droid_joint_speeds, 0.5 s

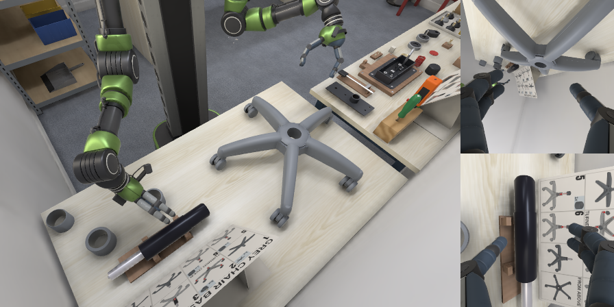R joints 22 22 73 12 -100 -49, 639 -319 131, 55 48 -68, 67 22 70, 87, tips 0 -53 145, 12 52 147, -12 51 147. L joints 50 -10 128 42 -81 -159, 421 354 276, 44 -63 -64, 74 66 -14, 95, tips 0 57 146, 12 -56 147, -12 -55 147. Torso joints 656. Base. Camera 967 -295 855, -49 28 -83, 44 90 4

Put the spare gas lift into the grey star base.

[0.09, 0.07, -0.21, 0.01, 0.06, -0.02, 0.30, 0.000, 0.000, 0.000, 0.000, 0.000, 0.000, 0.000, 0.000, 0.000, 0.00, 0.00, 0.00, 0.00, 0.00, 0.00, 0.24, 0.000, 0.000, 0.000, 0.000, 0.000, 0.000, 0.000, 0.000, 0.000, 0.000, 0.000, 0.000, 0.000]
